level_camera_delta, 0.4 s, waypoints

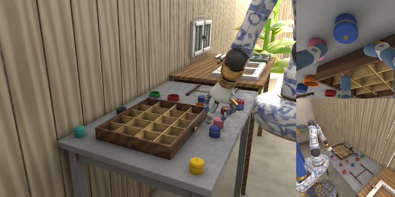R 247 377 894, -16 93 32, -98 -19 4, 61, tips 0 -39 147, 33 20 147, -33 19 147. Base. Camera 458, -1 32 95, 100 2 0

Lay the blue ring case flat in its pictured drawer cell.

R500509500500500500499t500500500i500500500m500500500 B500500500
